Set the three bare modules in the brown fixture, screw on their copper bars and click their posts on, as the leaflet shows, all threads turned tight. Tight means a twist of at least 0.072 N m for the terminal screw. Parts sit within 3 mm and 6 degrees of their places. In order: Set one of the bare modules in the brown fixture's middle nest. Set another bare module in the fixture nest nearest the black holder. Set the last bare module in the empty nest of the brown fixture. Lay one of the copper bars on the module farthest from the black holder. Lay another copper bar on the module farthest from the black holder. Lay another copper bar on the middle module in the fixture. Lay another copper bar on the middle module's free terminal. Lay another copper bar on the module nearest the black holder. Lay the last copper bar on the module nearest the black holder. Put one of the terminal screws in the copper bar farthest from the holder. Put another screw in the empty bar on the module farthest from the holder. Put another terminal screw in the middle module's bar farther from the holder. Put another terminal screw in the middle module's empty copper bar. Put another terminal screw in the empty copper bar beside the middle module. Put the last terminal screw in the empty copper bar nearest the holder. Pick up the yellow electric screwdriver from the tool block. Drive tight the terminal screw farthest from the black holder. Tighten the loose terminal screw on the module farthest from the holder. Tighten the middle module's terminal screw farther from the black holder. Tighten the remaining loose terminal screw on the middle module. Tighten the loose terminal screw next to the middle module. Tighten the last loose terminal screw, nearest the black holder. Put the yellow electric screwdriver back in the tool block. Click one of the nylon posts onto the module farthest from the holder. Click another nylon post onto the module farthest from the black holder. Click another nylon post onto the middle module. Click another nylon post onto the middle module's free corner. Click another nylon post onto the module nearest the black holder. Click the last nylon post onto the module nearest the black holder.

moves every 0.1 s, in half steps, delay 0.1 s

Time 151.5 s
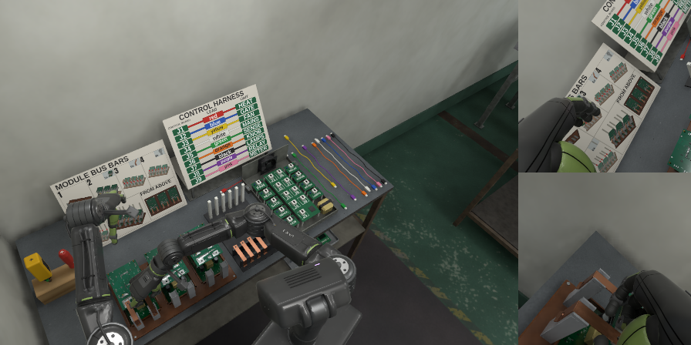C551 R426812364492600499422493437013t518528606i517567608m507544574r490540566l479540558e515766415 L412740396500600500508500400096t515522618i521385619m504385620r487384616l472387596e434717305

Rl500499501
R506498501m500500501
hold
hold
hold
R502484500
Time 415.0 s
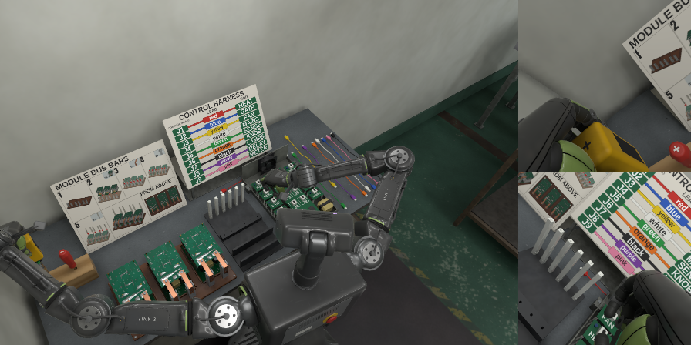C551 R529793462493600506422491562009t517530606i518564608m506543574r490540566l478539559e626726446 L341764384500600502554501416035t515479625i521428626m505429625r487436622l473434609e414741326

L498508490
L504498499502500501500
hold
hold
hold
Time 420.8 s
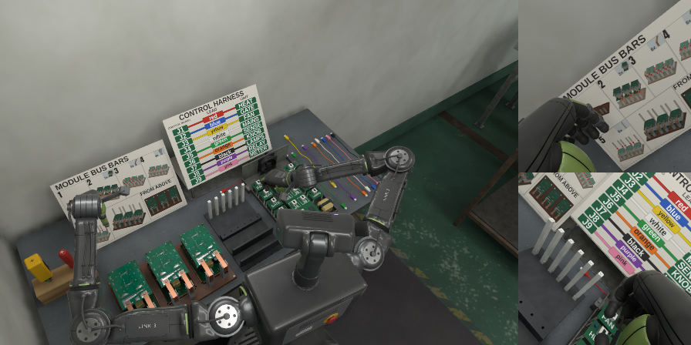C551 R529793462493600506422491562009t517530606i518564608m506543574r490540566l478539559e626726446 L396757415502600503555501417065t515494624i521413625m504413625r487413622l472410609e414740324

L590476550
L590478550
L590478550
L590478550498500500500
L590478550e516464568
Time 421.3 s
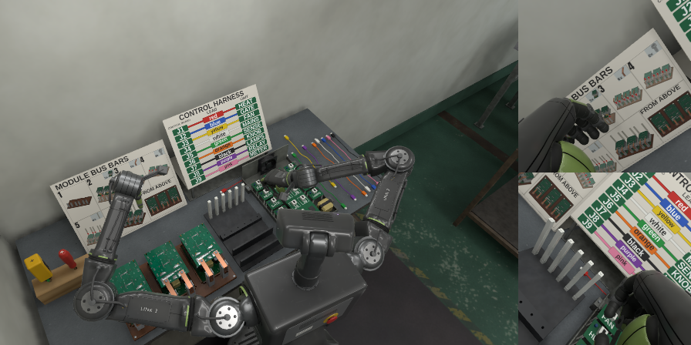C551 R529793462493600506422491562009t517530606i518564608m506543574r490540566l478539559e626726446 L417752428501600502555501417065t515494624i521413625m504413625r487413622l472410609e414735336

L590478550e520464567
L590478550e525466570
L590478550e532466575
L590478550e538464575
L590478549498500500500
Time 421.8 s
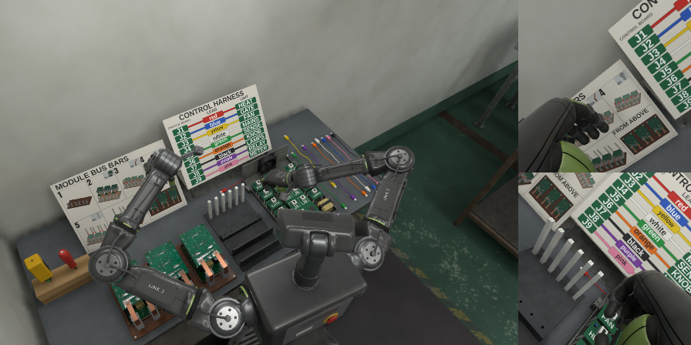C551 R529793462493600506422491562009t517530606i518564608m506543574r490540566l478539559e626726446 L441747443501600501555500417065t515494624i521413625m504413625r487413622l472410609e421725355

L590478549
L588480551
L583480546500500502500
L573482540
L554486528
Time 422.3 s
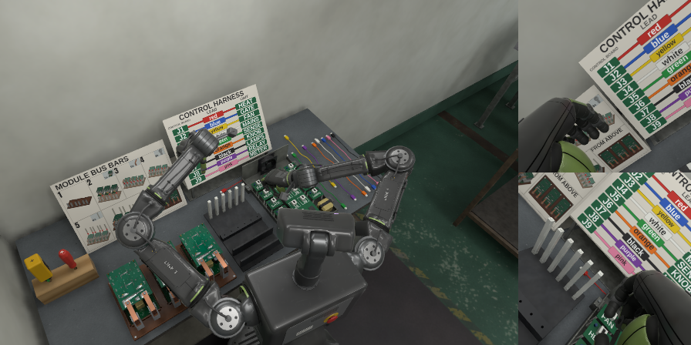C551 R529793462493600506422491562009t517530606i518564608m506543574r490540566l478539559e626726445 L466741458500600500555500417065t515494624i521413625m504413625r487413622l472410609e437716378

L530492515
L512496505
hold
hold
L499498496
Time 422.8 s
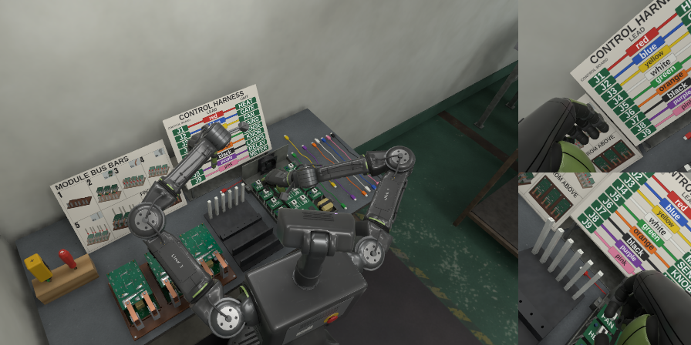C551 R529793462493600506422491562009t517530606i518564608m506543574r490540566l478539559e626726445 L471740460500600500555500417065t515494624i521413625m504413625r487413622l472410609e440715381

hold
hold
L497498497
L495498495e499496494
hold
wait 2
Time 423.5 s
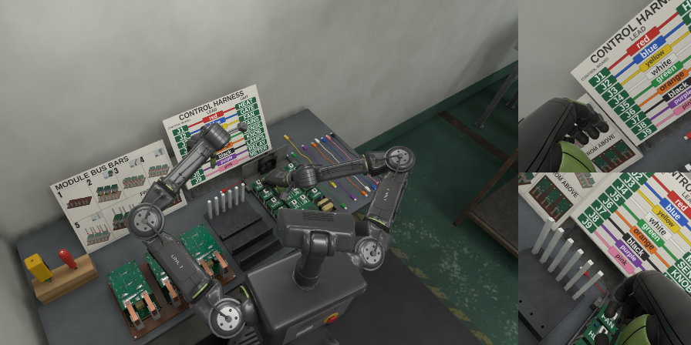C551 R529793462493600506422491562009t517530606i518564608m506543574r490540566l478539559e626726445 L470740460500600500555500417065t515494624i521413625m504413625r487413622l472410609e440715380

hold
B500501502
B498502510
B496505521
B494508532
B493510541
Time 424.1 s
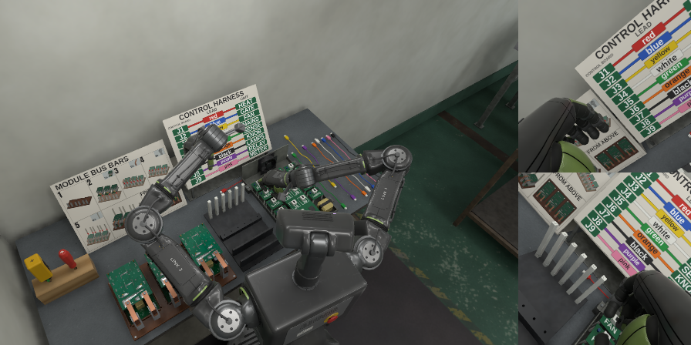C551 R526793461492600505421491560009t517530606i518564608m506543574r490540566l478539559e623726447 L467740457500600500558500418065t515494624i521413625m504413625r487413622l472410609e438715376

B491512551
B489514559
B487515565
B486516572
B486517576
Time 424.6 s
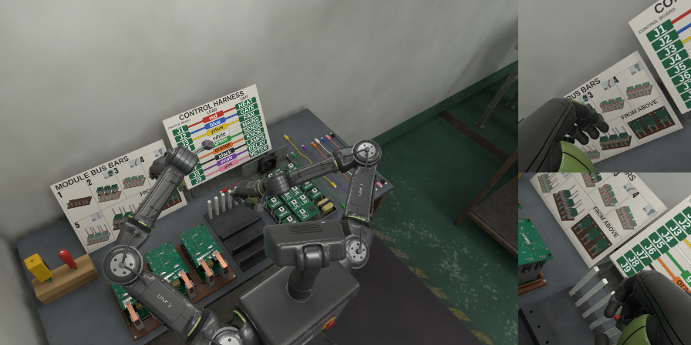C551 R496793444492600504409491541009t517530606i518564608m506543574r490540566l478539559e591726453 L440740427500600500575500433065t515494624i521413625m504413625r487413622l472410609e430715338

B485518579
B485519580
B485518578
B485518577
B486517573
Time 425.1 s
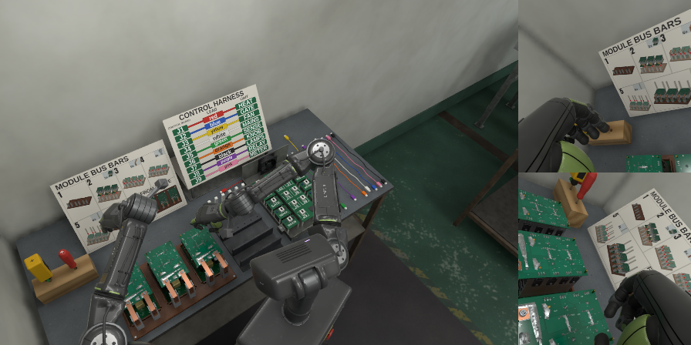C551 R468793416491600501402491515009t517530606i518564608m506543574r490540566l478539559e560726451 L418740385500600500590500456065t515494624i521413625m504413625r487413622l472410609e432715301

B488516567
B489514561
B490512554
B491510545
B493508535
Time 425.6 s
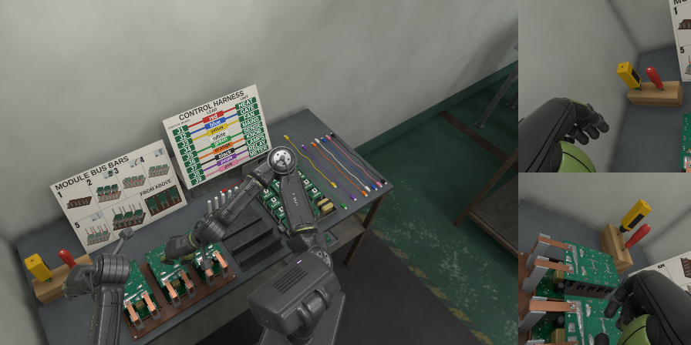C551 R449793385491600499401491491009t517530606i518564608m506543574r490540566l478539559e530726441 L408740343500600500598500479065t515494624i521413625m504413625r487413622l472410609e442715265

B496506525
B498504514
hold
hold
hold
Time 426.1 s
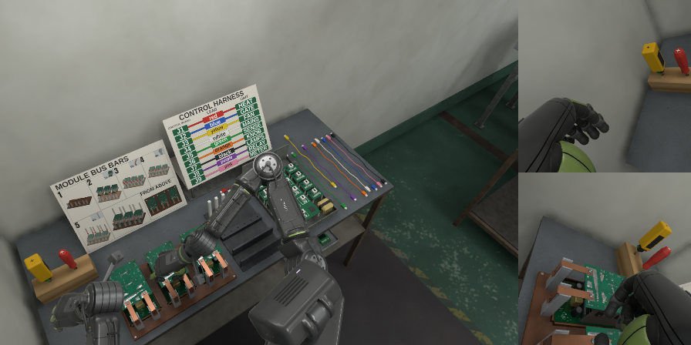C551 R445793374491600499402491483009t517530606i518564608m506543574r490540566l478539559e521726437 L407740328500600500599500487065t515494624i521413625m504413625r487413622l472410609e448715253

hold
hold
hold
hold
hold
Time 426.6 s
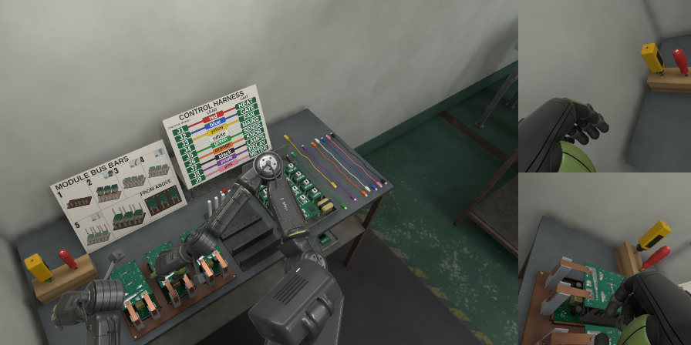C551 R445793375491600498402491483009t517530606i518564608m506543574r490540566l478539559e521726437 L407740329500600500599500487065t515494624i521413625m504413625r487413622l472410609e448715254

hold
Rt500500501i499501502
Rt501494508i498508510
Rt501481516i497523517
Rt499466516i497531514
Rt498466509i500531505
Rt498476502
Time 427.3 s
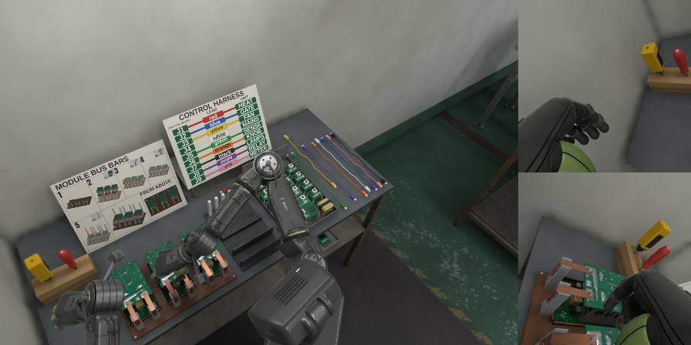C551 R445793375491600498402491483047t518505624i514592625m506543574r490540566l478539559e521726437 L407740329500600500599500487065t515494624i521413625m504413625r487413622l472410609e448715254

Rt498489499i501509499
Rt499496499i500503500
Ri500501500
hold
R505498503500502500500t500514501i500490501
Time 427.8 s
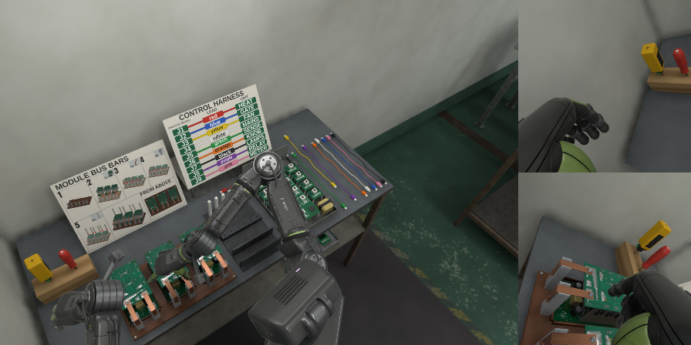C551 R445793375491600498402491483071t515488623i515605624m506543574r490540566l478539559e521726437 L407740329500600500599500487065t515494624i521413625m504413625r487413622l472410609e448715254

R509498512500504500500t500516501i500488501
R518496531500510500500t500515501i500488501
R531496552500516498500t500512500i500488500
R539496571500522498500t500513500i500488500
R547496583500526498500t500513500i500489500e585546529
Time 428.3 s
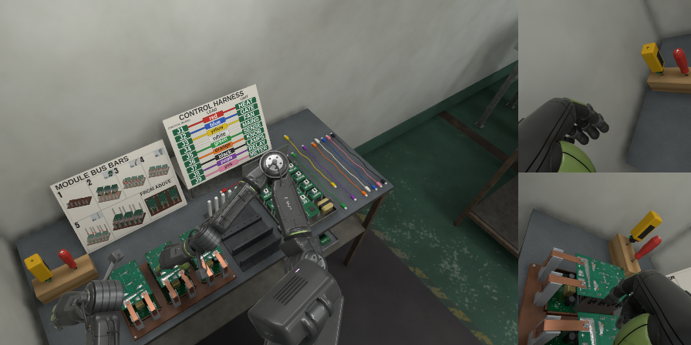C551 R449793381491600499401491490047t516505625i515590626m506543574r490540566l478539559e528728440 L407740329500600500599500487065t515494624i521413625m504413625r487413622l472410609e448715254

R548496587500528498500t500511500i500488500
R550496589500528498500t500509500i500488500
R550496589499528496500t500508500i500488500
R548496587499528496500t500509500i500494500
R548496589501528498500t500503500i500494500
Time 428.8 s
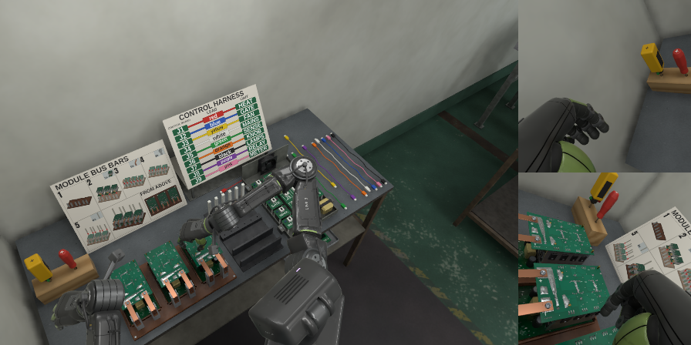C551 R461792405493600499401493516021t515522625i515571626m506543574r490540566l478539559e553742445 L408740329500600500599500487065t515494624i521413625m504413625r487413622l472410609e448715254

R548494587501528498500t500504500
R548494589499528496500t500507498i501490498r500500499
R548494587499528496500t500502500i500499500r500499500
R548496587501528498500r500499500e549546482
R548496589501528498500r500500501e543546482
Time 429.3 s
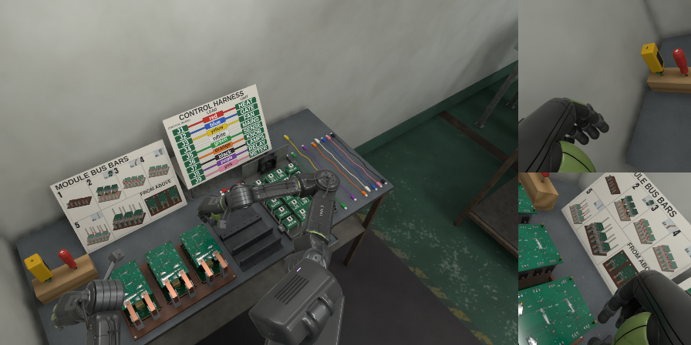C551 R474792430495600500409496541008t516530624i516562625m506543574r490540566l478539559e572755442 L407740329500600500599500487065t515494624i521413625m504413625r487413622l472410609e448715253

R548496589500528498500e533538482
R550496589499528496500r500501500
R550494587499528496500
R548494587500528498500
R548494587501528498500e512516491
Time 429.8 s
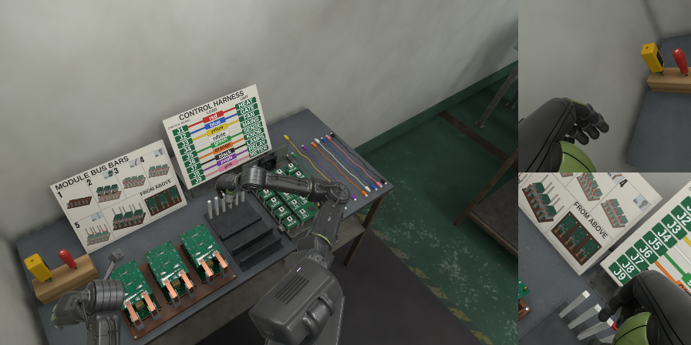C551 R487791455498600500423498563012t515528625i516565626m506544574r490540566l479539559e581764437 L407740329500600500599500487065t515494624i521413625m504413625r487413622l472410609e448715253

R548494589501528498500e507512494
R546502582500526498500e503504497
R539516571500522498500e505504497
R529524551501516498500e503504497
R516526523
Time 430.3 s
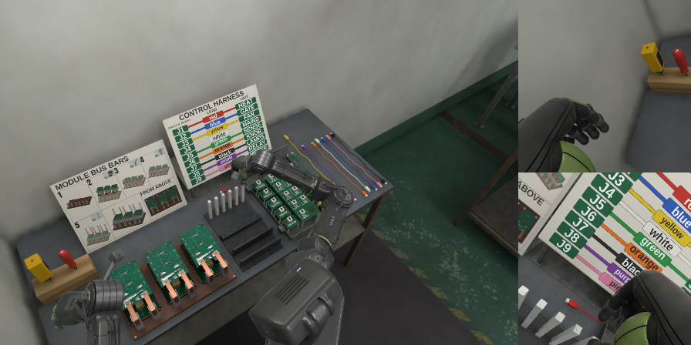C551 R499793478499600499440500580012t515528625i516565626m506544574r490540566l479539559e584767436 L407740329500600500599500487065t515494624i521413625m504413625r487413622l472410609e448715253

R505520505
R501508498
hold
hold
R501496498500502500500
